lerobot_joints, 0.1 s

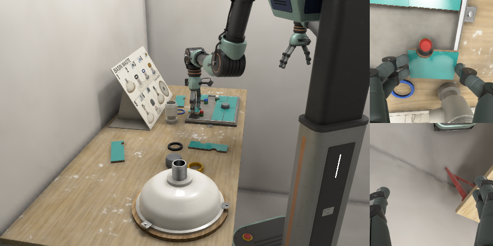R joints 6 0 109 0 -115 -90, 433 -237 203, 0 0 -100, 0 100 0, 126, tips 0 -75 146, 12 74 147, -12 74 147. L joints 4 6 83 4 -92 -30, 415 288 54, -10 4 -99, -86 49 10, 68, tips 0 45 145, 12 -41 146, -12 -41 147. Torso joints 881. Base. Camera -888 765 643, 86 -28 -43, -32 -95 -1
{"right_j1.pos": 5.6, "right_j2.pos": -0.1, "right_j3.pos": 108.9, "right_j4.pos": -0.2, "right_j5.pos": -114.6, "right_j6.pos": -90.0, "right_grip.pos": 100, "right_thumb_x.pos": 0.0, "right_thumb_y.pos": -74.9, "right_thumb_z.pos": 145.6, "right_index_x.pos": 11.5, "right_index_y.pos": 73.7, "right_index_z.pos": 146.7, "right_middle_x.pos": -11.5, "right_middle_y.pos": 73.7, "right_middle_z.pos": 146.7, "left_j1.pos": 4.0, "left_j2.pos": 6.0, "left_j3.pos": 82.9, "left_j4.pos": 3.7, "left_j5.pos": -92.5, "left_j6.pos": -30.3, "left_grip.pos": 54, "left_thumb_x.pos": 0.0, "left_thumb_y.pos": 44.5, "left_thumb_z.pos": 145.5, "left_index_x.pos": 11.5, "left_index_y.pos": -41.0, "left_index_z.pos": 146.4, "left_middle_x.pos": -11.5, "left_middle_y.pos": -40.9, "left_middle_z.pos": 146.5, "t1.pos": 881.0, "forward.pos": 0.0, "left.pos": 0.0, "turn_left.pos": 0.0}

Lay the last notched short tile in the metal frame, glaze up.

{"right_j1.pos": 5.6, "right_j2.pos": -0.1, "right_j3.pos": 108.9, "right_j4.pos": -0.2, "right_j5.pos": -114.6, "right_j6.pos": -90.1, "right_grip.pos": 100, "right_thumb_x.pos": 0.0, "right_thumb_y.pos": -74.9, "right_thumb_z.pos": 145.6, "right_index_x.pos": 11.5, "right_index_y.pos": 73.6, "right_index_z.pos": 146.8, "right_middle_x.pos": -11.5, "right_middle_y.pos": 73.6, "right_middle_z.pos": 146.8, "left_j1.pos": 4.4, "left_j2.pos": 5.9, "left_j3.pos": 80.5, "left_j4.pos": 3.6, "left_j5.pos": -90.4, "left_j6.pos": -30.5, "left_grip.pos": 42, "left_thumb_x.pos": 0.0, "left_thumb_y.pos": 30.8, "left_thumb_z.pos": 144.4, "left_index_x.pos": 11.5, "left_index_y.pos": -29.5, "left_index_z.pos": 145.4, "left_middle_x.pos": -11.5, "left_middle_y.pos": -28.9, "left_middle_z.pos": 145.5, "t1.pos": 881.1, "forward.pos": 0.0, "left.pos": 0.1, "turn_left.pos": 0.0}
